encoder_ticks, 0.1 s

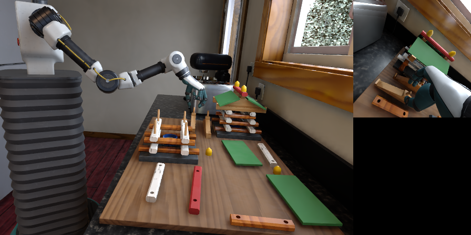R joints 38 19 74 1 -80 24, 601 -430 124, 0 0 -100, 85 -53 0, 32, tips 15 23 125, 24 70 126, 7 71 126, -10 40 66, -22 39 60. Torso joints 460. Base. Camera 16 -1334 366, 46 84 -28, 88 -46 6
2486,2266,2895,2054,1140,2324,32,15,23,125,24,70,126,7,71,126,-10,40,66,-22,39,60,460,0,0,2048

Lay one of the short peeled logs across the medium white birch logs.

2481,2265,2892,2053,1148,2326,32,15,23,125,24,71,126,7,71,126,-10,40,66,-21,39,60,460,0,0,2048
